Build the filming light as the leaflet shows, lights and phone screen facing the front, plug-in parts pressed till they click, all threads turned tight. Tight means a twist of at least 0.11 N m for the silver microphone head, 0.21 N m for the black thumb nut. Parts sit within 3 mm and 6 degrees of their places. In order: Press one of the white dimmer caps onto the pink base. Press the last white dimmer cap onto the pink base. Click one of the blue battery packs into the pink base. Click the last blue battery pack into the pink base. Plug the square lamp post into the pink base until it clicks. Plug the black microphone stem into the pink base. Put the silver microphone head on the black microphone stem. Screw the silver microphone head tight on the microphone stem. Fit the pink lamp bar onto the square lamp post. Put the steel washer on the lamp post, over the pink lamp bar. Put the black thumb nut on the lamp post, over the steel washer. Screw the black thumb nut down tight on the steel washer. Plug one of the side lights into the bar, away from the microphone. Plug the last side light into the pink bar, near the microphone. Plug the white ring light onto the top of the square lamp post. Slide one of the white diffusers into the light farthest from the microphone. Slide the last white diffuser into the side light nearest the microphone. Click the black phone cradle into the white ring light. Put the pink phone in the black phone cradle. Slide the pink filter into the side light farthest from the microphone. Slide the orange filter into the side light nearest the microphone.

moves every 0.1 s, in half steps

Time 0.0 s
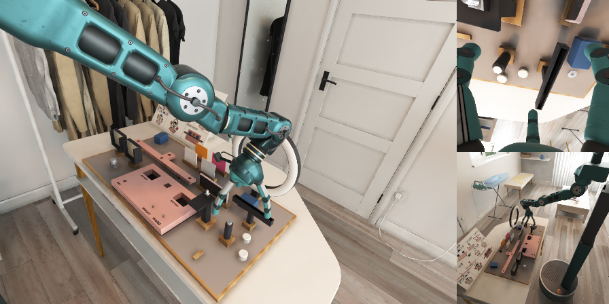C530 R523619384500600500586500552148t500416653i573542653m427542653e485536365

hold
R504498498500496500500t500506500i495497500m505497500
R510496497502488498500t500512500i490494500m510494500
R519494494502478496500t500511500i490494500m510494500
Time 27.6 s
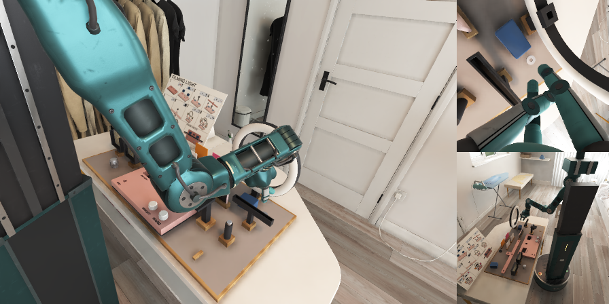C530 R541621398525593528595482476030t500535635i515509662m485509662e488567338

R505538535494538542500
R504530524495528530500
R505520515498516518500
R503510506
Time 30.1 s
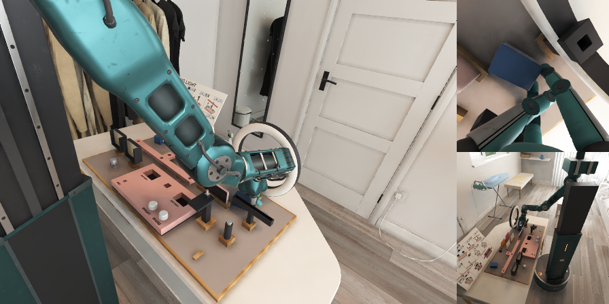C530 R535639407510597522591500459031t500535635i517510662m485509662e497560348

R494500503
Ri498499499
Ri498499499
Ri499500500
hold
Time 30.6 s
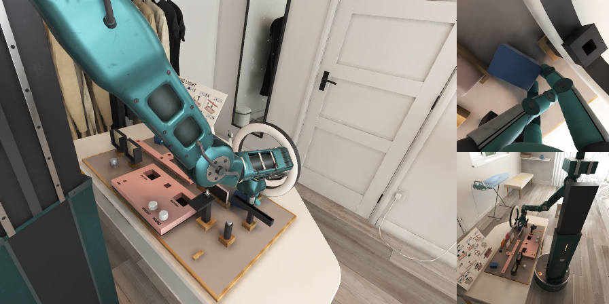C530 R534639407510597522591500459031t500535635i516509661m485509662e496561348

R500496500
R502486500498500500500i497498500
R504476498
R504470498500498498500i499500500
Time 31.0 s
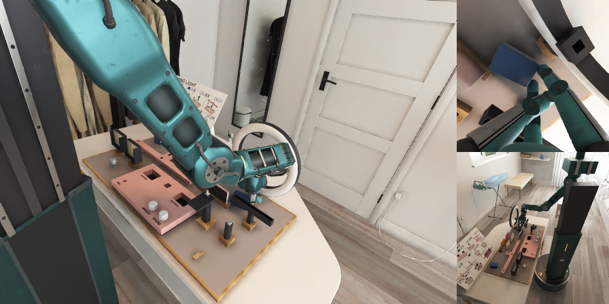C530 R534635407510597522591500459029t500535635i514508662m485509662e496561347

R505466492501490490500
R512460485500476476500i502501500
R514456477500464462500
R513454473497454451500
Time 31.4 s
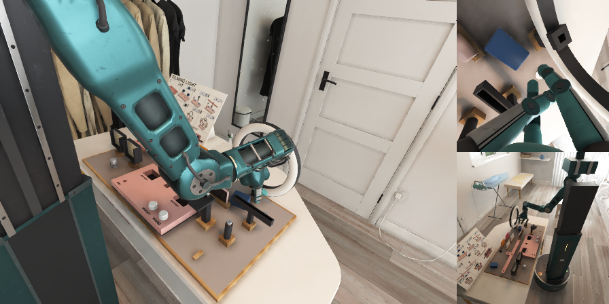C530 R537626403526593526596479479030t500535635i515509661m485509662e490565343

R509452473495448447500
R504450476493446447500
R498450480489446449500
R492450483487444450500
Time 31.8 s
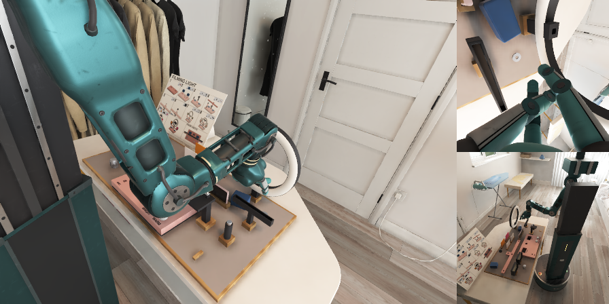C530 R538614399548580537580443519031t500535635i516509662m485509662e480570336

R483450490485442452500
R476452500482442454500
R469456511480444458500
R465466527482446462500
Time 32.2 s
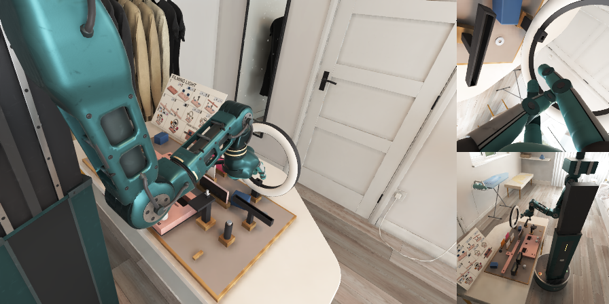C530 R533604400554569549541428555031t500535635i516509662m485509662e471572332

R467476533485454468500
R475486528490470481500
R486494519497484492500
R495498510500494496500
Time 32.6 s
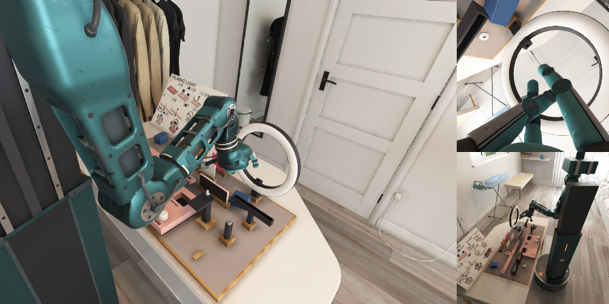C530 R528601405551565556519427566031t500535635i516509662m485509662e469573332

hold
R500500500500500500500
hold
R500500500t500496504i502501501m497502501
Rt500472518i516509502m484509502
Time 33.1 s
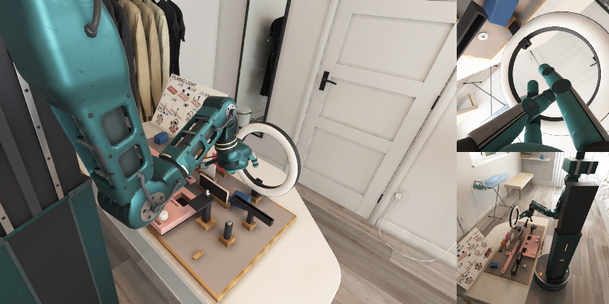C530 R528601405552565556519427566031t500532638i518510662m483510662e469573332

Rt500441526i536521499m464521499
Rt500414519i547527493m453527493
Rt500416501i542524489m458524489
Rm473515490
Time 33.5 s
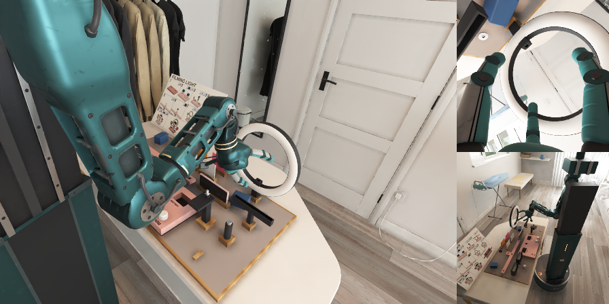C530 R528601405552565556519427566126t500435660i565537656m435537656e469573332

Rt500470490
Rt500487495
Ri502501499
R500500500498496500500t500506499i497498499m504497500
